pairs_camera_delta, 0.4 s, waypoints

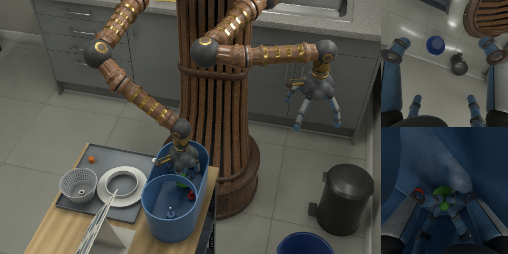R -29 206 1998, 3 70 71, 26 -69 67, 17, tips 0 -18 177, 18 0 177, 0 19 177, -19 0 177. L 471 -61 1850, 1 71 70, -77 -44 46, 195, tips 0 110 179, 110 0 179, 0 -110 179, -110 0 179. Base. Camera 1638, -3 -70 -71

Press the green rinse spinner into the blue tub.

R: position x=+1 y=+17 z=+18 rotation rx=-0.1 ry=+0.0 rz=+0.0 grip=-15 thumb thumb_x=-1 thumb_y=+18 thumb_z=-11 index index_x=-24 index_y=-1 index_z=-15 middle middle_x=-1 middle_y=-27 middle_z=-17 ring ring_x=+28 ring_y=+1 ring_z=-17 | L: position x=+0 y=+0 z=+0 rotation rx=+0.0 ry=+0.1 rz=+0.0 | base forward=+0 left=+0 turn_left=+0.0
